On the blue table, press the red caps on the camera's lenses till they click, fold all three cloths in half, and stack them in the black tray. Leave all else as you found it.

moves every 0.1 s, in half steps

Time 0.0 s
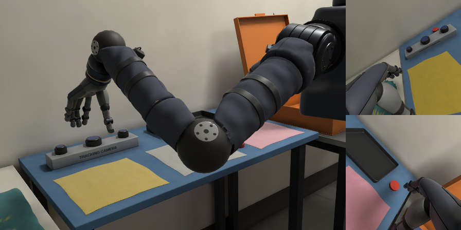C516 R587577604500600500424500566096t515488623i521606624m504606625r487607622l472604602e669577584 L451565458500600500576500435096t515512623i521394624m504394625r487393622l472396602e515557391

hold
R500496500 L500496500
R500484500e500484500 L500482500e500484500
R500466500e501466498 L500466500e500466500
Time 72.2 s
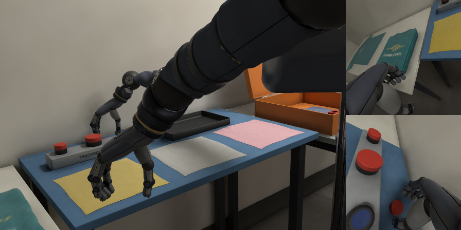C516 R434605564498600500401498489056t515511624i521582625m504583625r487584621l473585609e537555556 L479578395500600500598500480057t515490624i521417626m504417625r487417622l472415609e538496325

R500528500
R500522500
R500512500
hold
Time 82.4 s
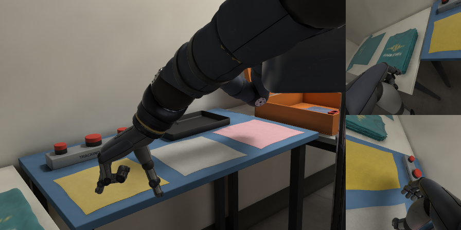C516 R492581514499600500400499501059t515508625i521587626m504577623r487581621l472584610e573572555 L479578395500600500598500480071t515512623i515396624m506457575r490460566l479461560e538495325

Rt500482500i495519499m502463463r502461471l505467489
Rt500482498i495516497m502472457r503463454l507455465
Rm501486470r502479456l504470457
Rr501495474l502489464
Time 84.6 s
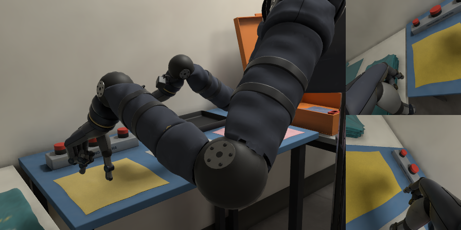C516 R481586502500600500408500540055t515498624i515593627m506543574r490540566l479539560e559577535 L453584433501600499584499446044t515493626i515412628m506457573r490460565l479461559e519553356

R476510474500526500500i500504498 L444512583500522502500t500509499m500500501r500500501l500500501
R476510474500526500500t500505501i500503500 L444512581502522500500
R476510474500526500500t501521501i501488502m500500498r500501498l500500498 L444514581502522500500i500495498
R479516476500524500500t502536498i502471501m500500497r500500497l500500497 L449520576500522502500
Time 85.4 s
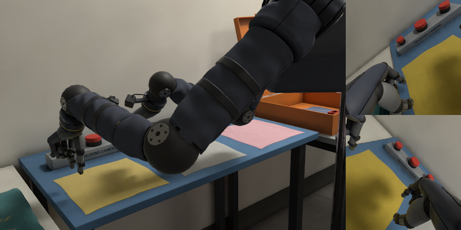C516 R472596493501600500426501567036t515513626i515584628m506543573r490540565l479539559e553577518 L433595463501600499565499424011t516472624i517436628m506457572r490460564l479461558e501555386

R500534498t500498499i500499498m500500501r500500501 L497536503t499514502i498482499l500500502
R500520500t500489499i500510499 L500522498t499512501i498488497
Rt500482499i500518499 Lt499502498i499501496
Lt500510499i500490497
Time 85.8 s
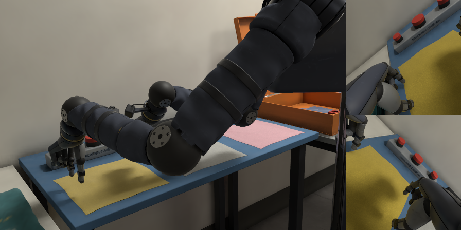C516 R472601493500600500426500567046t515505625i515590626m506543574r490540566l479539559e554578518 L432600463500600500565499424027t515483625i515425626m506457574r490460566l479461560e502556387

Ri500506500 Lt500519499i500479499
Lt500515500
Rt500499500
hold
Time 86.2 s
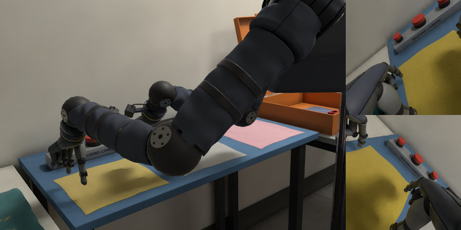C516 R472601493500600500426500567056t515498624i515596626m506543574r490540566l479539559e555578518 L432600463500600500565500424056t515502625i515404626m506457574r490460566l479461560e502556387

R500512500 L500512500
R500528500t500498500i500502500 L500528500t500502500i500498500
R500534500e508504507 L500534502
R498532500t500498500e506502509 L500532502t500502500i500498500
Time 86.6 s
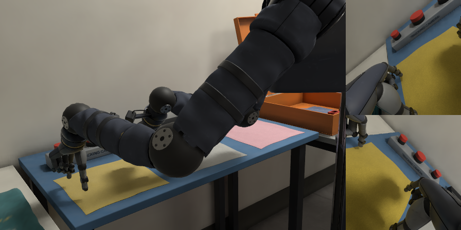C516 R472606493501600500426500567059t515496624i515598626m506543574r490540566l479539559e556579519 L432605463500600500565500424059t515504625i515402625m506457574r490460566l479461560e503558388

R498528502 L500530500
R500526500 L500526500
R502518500 L500518500
hold
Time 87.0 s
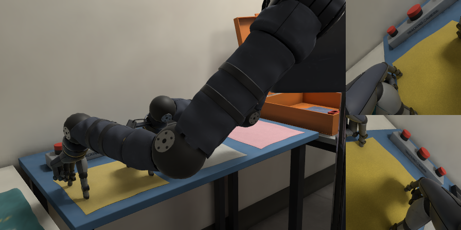C516 R472611493500600500426500567060t515495624i515598626m506543574r490540566l479539559e557579519 L432610463500600500565500424061t515505625i515402626m506457574r490460566l479461560e504559390

hold
hold
R500504500
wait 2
Rt500502500 Lt500499500i500501500
Rt501520501i501481502m500500499r500501499l500500499 Lt501481502i501519502m500500499r500500498l500500499
Rt502540499i502462500m500500497r500500497l501500497 Lt502461499i502539499m500500497r500500497l500500497
Rt503551493i504450494 Lt503448493i504552493l501500497
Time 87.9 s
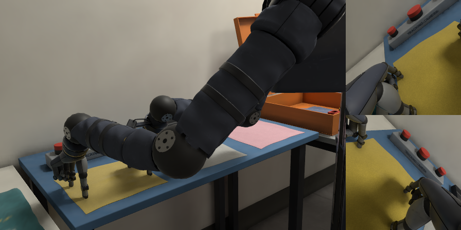C516 R472610493500600500426500567041t515509625i515587627m506543573r490540565l479539558e557579519 L432610464500600500565500424040t515491626i515416627m506457573r490460564l479461558e504559390

Rt502537492i503463492m500500497r500500497 Lt503460490i504540490m500500497r500500497
Rt504539482i506458479m500500497r500500497l501500498 Lt504459479i506539478m500500497r500500497l501499497
Rt502521491i503479489m500500497l501500498 Lt502476489i503522488m500500497
Rt501517494i502484493l500500499 Lt501481491i502518491l500500499
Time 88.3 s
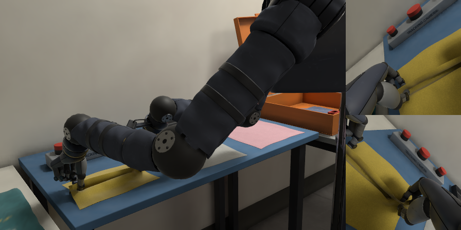C516 R472611493500600500426500567000t516540621i517556622m506543569r490540561l480539555e557579519 L432611463500600500565500424000t517460621i518446622m506456569r490460561l479460555e504559390

Rt500501500i500498499m500500502r500500502l500500501 Lt500497499i500502499m500500502r500500502l501500502
Rt499482503i499515502m500500505r500501504l500500503 Lt499517503i499483503m500501504r500499504l500500503
Rt499475503i499521502m500500505r500500504 Lt499524503i498476503r500500504l500500503
Rt499475503i499522502m500500502r499501503 Lt499525503i498475503m500500502r499500503l500500503
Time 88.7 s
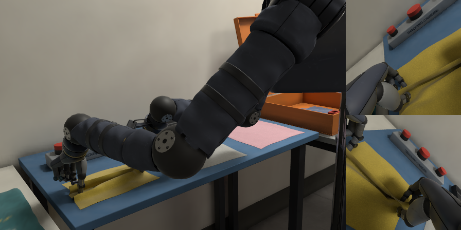C516 R472611493500600500426500567009t516531623i516566624m506543573r491540564l479539557e557579519 L432610463500600500565500424010t516471624i517436624m507457572r490460564l479460557e504559389

Rt499478501i499518501m500500502r499500502l500500502 Lt499519501i498478501m500500502l500500502
R500506500t499483500i499512500r500500501 Lt499510500i498483500m500499502r500500501
Rt499486500i499507500 Lt500501500i499487500
Lt500497500i499491500
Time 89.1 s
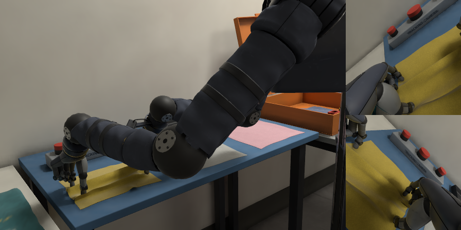C516 R472611493500600500426500567034t515513623i515582625m506543574r490540566l479539559e557579519 L432610463500600500565500424037t515489624i515417625m507457574r490460566l479460559e504559389

Rt500497501i500500501 Lt500494500i500496500
Rt501516499i501483499m500500498r500500498l500500499 Lt500485498i501511499m500500499r500500499l500500499
Rt502532494i503468494m500500497r500500497l500500497 Lt502471494i503527496m500500497r500500497l500500498
Rt505546485i506455485m500500497 Lt504459487i505542489l500500497
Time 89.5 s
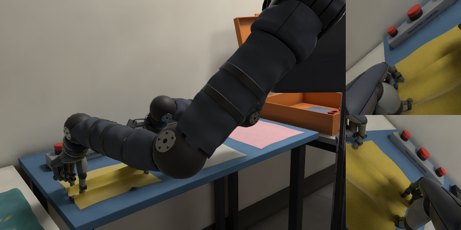C516 R472611493500600500426500567021t515520624i516569624m506543573r490540564l479539558e557579519 L432610463500600500565500424019t515474623i516426624m507456573r490460565l479460558e504559389

Rt504538487i505469488m500500497r500500497l501501497 Lt503468488i504534489m500500497r500500497
Rt502516495i502489496m500500497r500500497l501501498 Lt498524505i497480504m500500502r500500502l500500502
Rt501511497i501493498 Lt498522506i497482505r500500502l500500502
Rt501505499i501498500m500500499r499500500 L500500500t499524506i498481505
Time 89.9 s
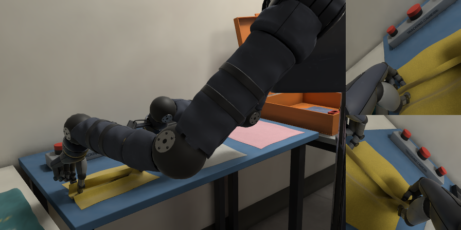C516 R472611493500600500426500567000t516539620i517555621m506543569r490540561l479540555e557579519 L432610463500600500565500424013t515473623i515434624m507456573r490460565l478460558e504559390

Rt500493502i499507503m500500502r500500502l500500502 Lt500507502i499491503m500500501r500500502l500500501
Rt499485504i498514504m500501504 Li499494502
Rt499484504i498515504r500500502 Lt500498500i499494501
Rt499484503i498514502m500500502r500500502l500500502 Lt500497499
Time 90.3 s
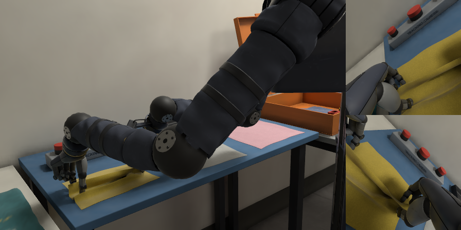C516 R472611493500600500426500567007t516532623i516564624m506544572r490540563l479540557e557579519 L432610463500600500565500424022t515480625i515430626m507456574r490460566l478460559e504559389

Rt499485502i498511501m500500502r500500502 Lt500496499
Rt499487502i498509501r500500502l500500502 Li499494500
Rt499499502i499500501m500500501r500500502l500499502 Lt500496500i500503500
Rt499503501i500496500 Lt500496500i500506500
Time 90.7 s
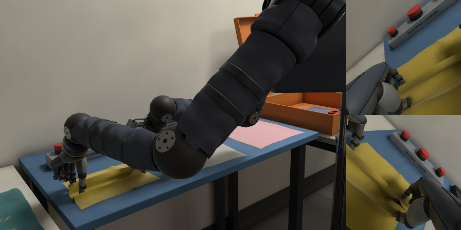C516 R471611493500600500426500567017t515526624i514573626m506544574r490540565l479540559e557579519 L432610463500600500565500424018t515476624i515431626m507456574r490460566l478460559e504559389

R502506500t500504500i501493500 Lt500496500
Ri501492500 Lt500496500i500505500
Rt500503500i501494500 Lt500496500
Rt501518495i502483495m500500499r500500498l500500499 Lt501485496i503520494m500500499r500500498l501500499
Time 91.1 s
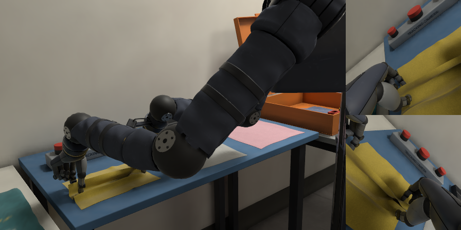C516 R472610493500600500426500567012t515528625i515567626m506544574r490540566l479539560e557579519 L432610464500600500565501424011t515471624i515433626m507456574r490460566l478460559e504559390

Rt503534487i505469487m500500497r500500497l501500497 Lt500498500i501504499m500500501r499500500l501501500
Rt504535486i505472487 L500504498
Rt502518493i502488495m500500497r500500497l501501497 Lt499506502i499492502r500500501l500500501
Rt501511496i501493498m500500497r500500497l501501497 L500500500t499505501i499493501
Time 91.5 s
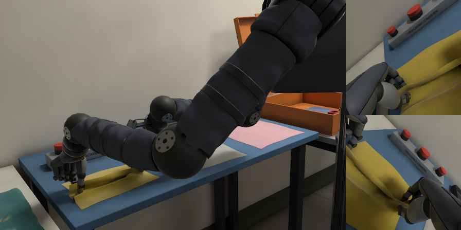C516 R472611493500600500426500567000t516539623i517554623m506544571r490540563l479539557e557579519 L432610463500600500565500424004t515467624i516441625m507456575r490460566l479461559e504559389

Rt500508498i500497499m500500497 Lt499504501i498493501
Rt500505499i500499500m500500497r500500497l500500498
Rt500503499i499500500m500500497l500500498 Li499496501
Rt500501500i500501501m500500497r499501498
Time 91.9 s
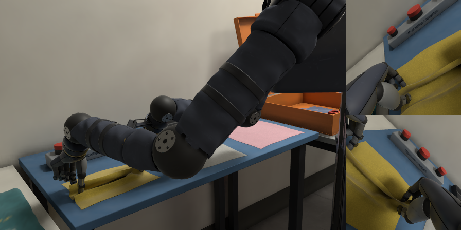C516 R472611493500600500426500567000t515539623i516556624m507544567r491540559l479540554e557579519 L432610463500600500565500424009t515470625i515437625m507456575r490460566l479461560e504559389

Ri500502501l500501499 Li499497501
Ri500501500m500500501r499501501l500501501 Lt500495500i500501501
Rt501507498i501494498r500501501 Lt500494500i500504501
Rt501513496i502488496m499500500r500501500l501500500 Lt500493500i500506500
